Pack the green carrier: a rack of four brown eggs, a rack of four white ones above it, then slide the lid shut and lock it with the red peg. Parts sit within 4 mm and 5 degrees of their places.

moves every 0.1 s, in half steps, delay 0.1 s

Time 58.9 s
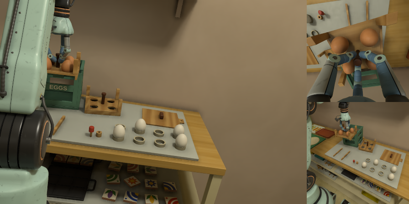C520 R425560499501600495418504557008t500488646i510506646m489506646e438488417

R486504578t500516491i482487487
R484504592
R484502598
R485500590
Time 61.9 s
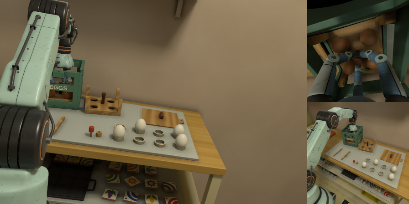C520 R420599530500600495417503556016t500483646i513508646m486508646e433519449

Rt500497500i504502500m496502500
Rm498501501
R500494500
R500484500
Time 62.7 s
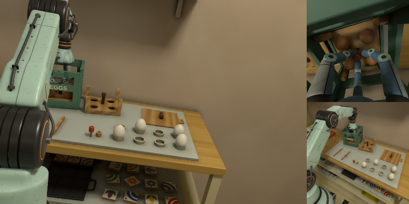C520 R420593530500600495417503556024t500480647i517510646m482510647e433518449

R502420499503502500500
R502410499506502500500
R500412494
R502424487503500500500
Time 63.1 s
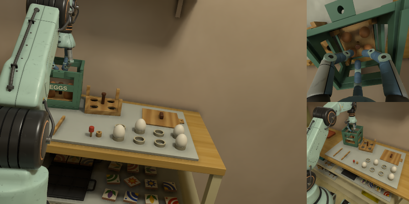C520 R420575530500600499418501557024t500480647i517510646m482510647e434513445

R503446482503500500500
R505470475
R503490476
hold
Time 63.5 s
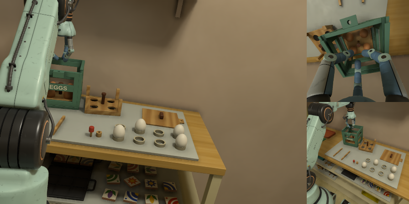C520 R420566525500600500418500557024t500480647i517510646m482510647e434507440

R500502497500500500500
hold
hold
R513498491t500488500i511506500m490506500
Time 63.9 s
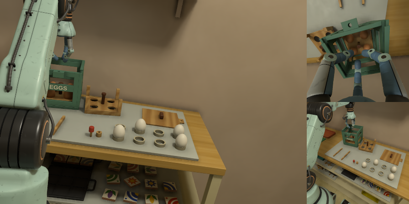C520 R421566525500600500418500557024t500480647i517510646m482510647e435505438

R530500477500498500500t500486500i512507500m488507500
R552500456501496502500
R568498441501494502500
R577498434500492500500
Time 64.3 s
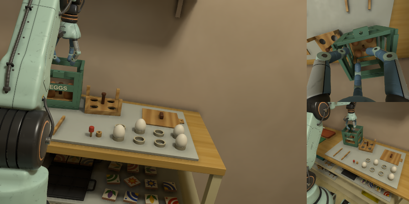C520 R429566518499600501417499555049t500467647i528516646m472516647e438499433

R579500432498492501500
R579504435498492501500
R580508434500492500500
R579514432500492500500
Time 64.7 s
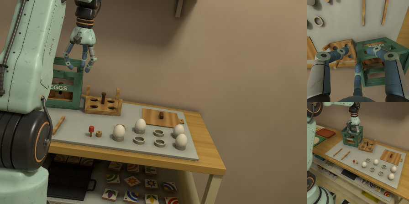C520 R447566503498600501413498550051t500466647i529517646m471517647e444488419

R576522435498492501500
R576534438497492500500
R574544439499492498500
R571550439500492500500
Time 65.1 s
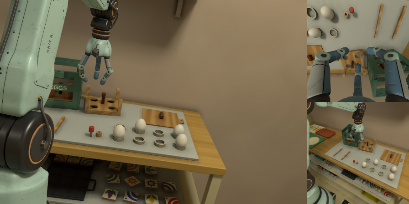C520 R465574487497600501410497544051t500466647i529517646m471517647e448482407

R568552441500492500500
R568554444500492500500
R568554444500492500500
R568556444500492500500
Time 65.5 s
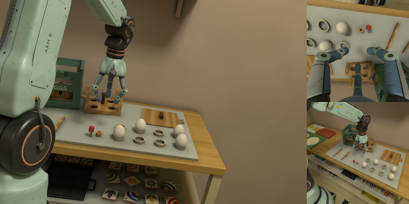C520 R480585474496600501408496538051t500466647i529517646m471517647e451481404

R562554447499492498500
R546544461
R529528478500498500500
R514516488
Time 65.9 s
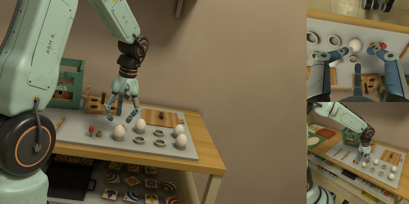C520 R491595466495600501406495535051t500466647i529517646m471517647e454482405

hold
R500500500499500498500
hold
hold
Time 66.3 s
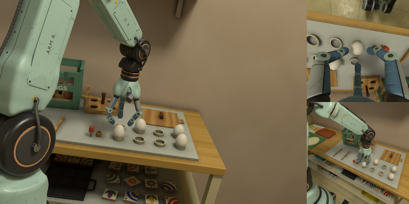C520 R491595465496600501406496534051t500466647i529517646m471517647e455482406

R500512500
R500526500
R498540501
R498548501
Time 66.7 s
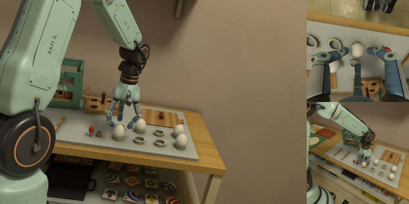C520 R491601465496600500406496534051t500466647i529517646m471517647e456484408

R500542500
R500526500
R499512498
hold
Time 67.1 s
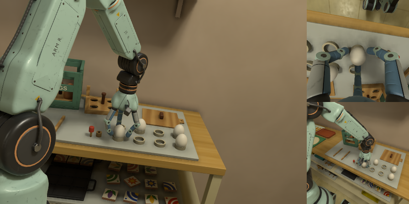C520 R491607465496600500406496535051t500466647i529517646m471517647e458485411

R500500500
hold
Rt500506500i495497500m505497500
Rt500505500i497499500m503498500
Rt500504499i495497499m506497498
Rt500504500i497498500m504498500
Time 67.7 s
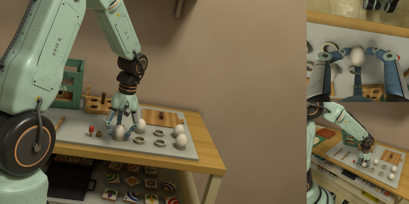C520 R491607465496600501406496535044t500471647i526515646m474515647e458485412

Rt500505500i497498500m504498500
Rt500499501i497498501
Rt500501500i499500500m501500500
Rt500505498i495497498m505497498
Rt500509496i491495496m509495496
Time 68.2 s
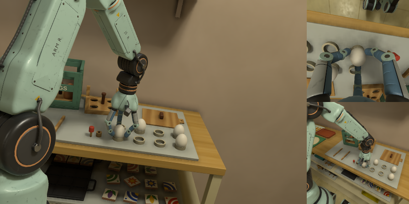C520 R491607465496600501406496535039t500472647i524514647m477514646e458485411

Rt500510496i490494495m510494495
R500498500i490494496m510494496
R500482500
R500464500
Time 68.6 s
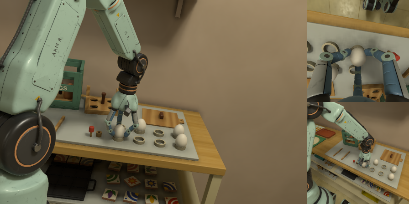C520 R491605465496600500406496535036t500473646i523513646m478513646e457485411

R498440501500498500500
R497422505
R493426516500496500500
R487438527500494500500
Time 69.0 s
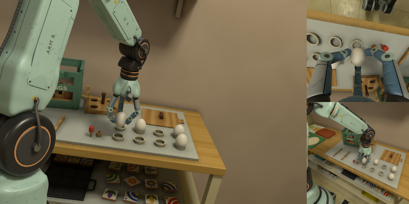C520 R491593466496600501406496533036t500473646i523513646m478513646e454482406

R478460542500494500500
R472474556498496501500
R466488571498494501500
R460496585500492500500
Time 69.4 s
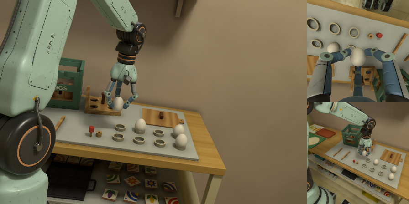C520 R485584479496600500404496529036t500473646i523513646m478513646e453483408

R453500590501492502500
R453500593501492502500
R455500594503492500500
R453500593503492500500
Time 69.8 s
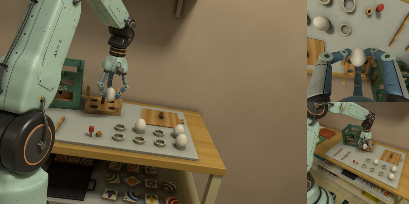C520 R474584499496600500403496522036t500473646i523513646m478513646e454491422

R453500590500492500500
R453500593500492500500
R455500592501492502500
R456502587503492500500
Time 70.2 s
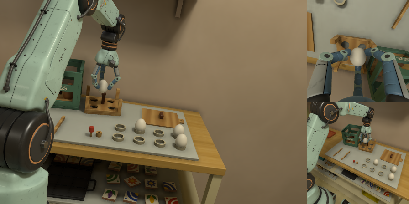C520 R465584517496600499402496517036t500473646i523513646m478513646e453499433

R463512577503494500500
R470522563501494502500
R478540545501494502500
R485554531
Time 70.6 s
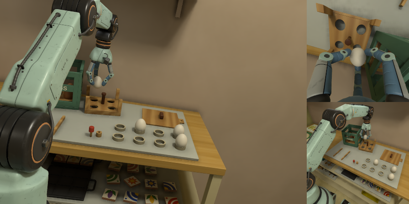C520 R457588533496600499401496512036t500473646i523513646m478513646e451514446

R493552516503498500500
R497538505
R500522500
R500506500500500500500
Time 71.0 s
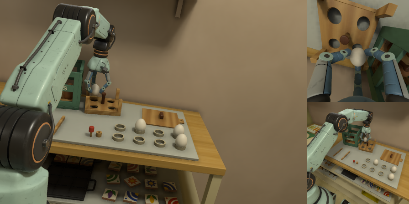C520 R456598536496600500401496511036t500473646i523513646m478513646e450520451

hold
hold
R502516499501500502500
R502532499503500503500
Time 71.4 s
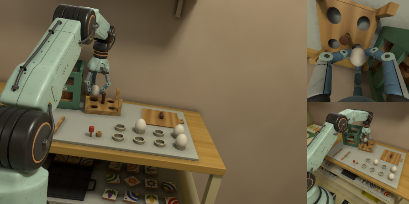C520 R456599536496600500401496510036t500473646i523513646m478513646e450520451

R502534499503500503500i491493496
R500528500503500503500
R500514500
R500504500
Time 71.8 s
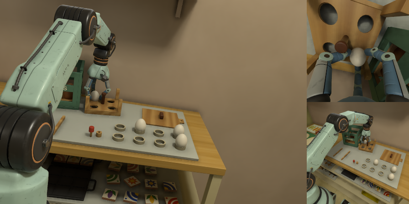C520 R456606536493600501401493510036t500473646i523513646m478513646e451521451

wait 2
Rt500506498i493495497m507495497
Rt500502499i497498499m502498499
Rt500499500i501501500m499501500
Rt500497500i503502500m497502500
Rt500495500i504502500m496503500
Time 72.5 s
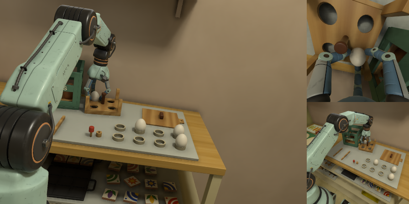C520 R456606536493600501401493510040t500471646i525514646m476514646e451521451

Rt500494500i505503500m495503500
Rt500496500
hold
R500498500
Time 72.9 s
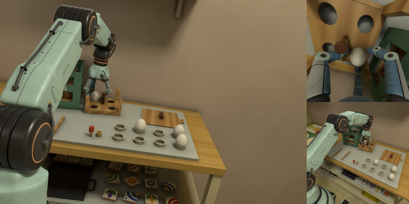C520 R456606536493600501401493510051t500466646i529517646m472517646e451521451

R500482500
R500462500
R499442498
R502428496
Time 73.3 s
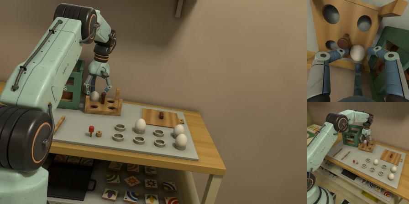C520 R456600536493600502401493510051t500466646i530517646m471517646e451520450

R514440485500502500500
R529464472500504500500
R552482453499506498500
R569494436499508498500
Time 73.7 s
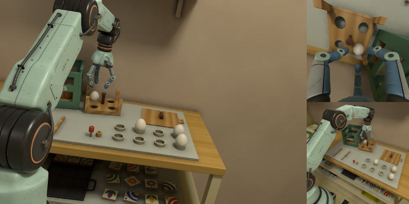C520 R462589530494600502401494513052t500466646i530517646m471517646e453511444

R576498426500510497500
R578500425499510496500
R578500425497510497500
R578500425497510497500
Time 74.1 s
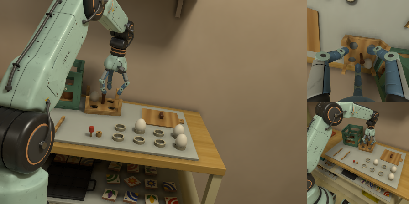C520 R477589516496600502402495520052t500466646i530517646m471517646e457502435

R581500425497512497500
R579500427497510497500
R576500426497510497500
R573502429499510496500
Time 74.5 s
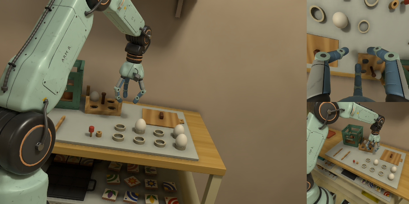C520 R497589497498600501404497529052t500466646i530517646m471517646e462494424

R567512434497510497500
R558522445497508497500
R537530466497504497500
R517532486499502498500
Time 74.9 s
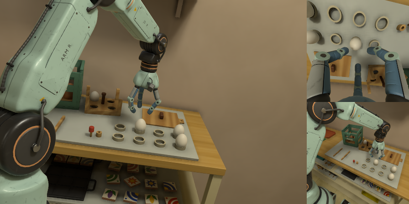C520 R509592486499600501406499534052t500466646i530517646m471517646e465492420

R505522496
hold
hold
hold
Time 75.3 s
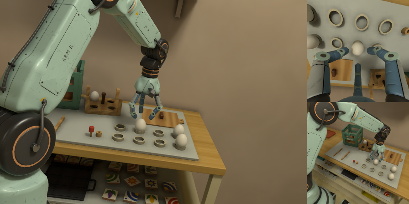C520 R510596485500600500406499534052t500466646i530517646m471517646e466493421

R500512500
R500526500
R501542502
R501548502
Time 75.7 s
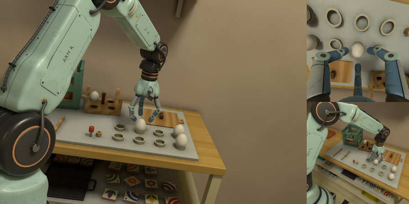C520 R510599485500600500406500534052t500466646i530517646m471517646e467493422

R500540500
R500524500
R499512498
R500504500
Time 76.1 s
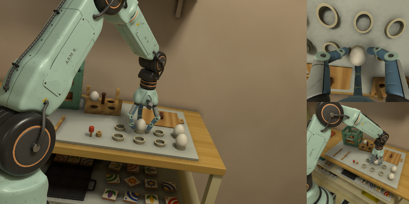C520 R510607485500600500406500534052t500466646i530517646m471517646e469496425

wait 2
Rt500505500i496498500m504497500
Rt500511500i490495500m509494500
Rt500511500i490495500m509494500
Rt500502500i497498500m502499500
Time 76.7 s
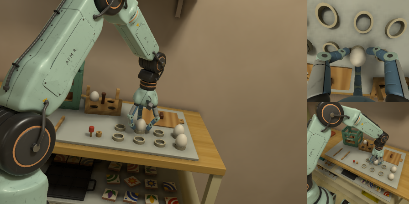C520 R510607485500600500406500534039t500473646i524514646m476514646e469496425

R500500500499500498500t500504498i495497498m506497498
Rt500507496i491494495m510494495
R500498500
R500484500
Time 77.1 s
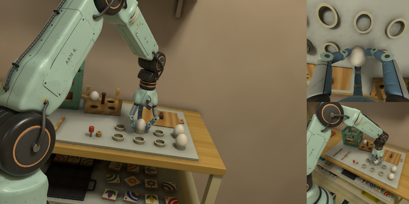C520 R510607485500600500406500534037t500474646i523514646m477513646e468496425

R500464500
R498440501500502500500
R495424504500504500500
R490428513500504500500
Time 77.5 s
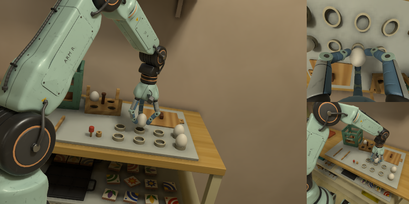C520 R510600485500600500406500535037t500473646i523513646m477513646e467494422

R484440524500504500500
R476458536500506500500
R468470549500506500500
R460486564500506500500
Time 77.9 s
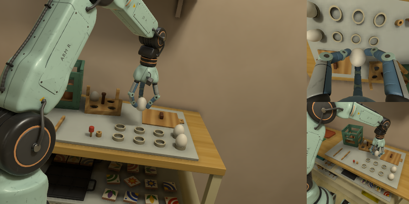C520 R505586491501600500408501539037t500473646i523513646m477513646e463492422

R452496576500506500500
R445500584501508502500
R444500585501508502500
R442500586500508500500
